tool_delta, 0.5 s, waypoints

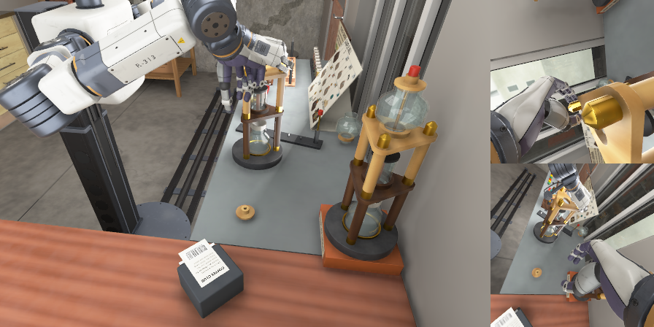R -19 285 590, 0 100 0, 46 0 89, 45, tips 15 16 124, 24 77 126, 6 77 125, -10 40 66, -21 39 59. L 114 347 964, 49 55 68, -79 -5 61, 31, tips 15 -23 124, 23 -67 124, 7 -70 125, -10 -42 58, -22 -40 53. Base. Camera 710, 0 61 79, 100 0 0

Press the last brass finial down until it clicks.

R499500500500500500501t500500500i501500500m500500500r500500500l500500500 L483501490500500500503t500501500i501496501m500499500r500501505l502501505 B500500500
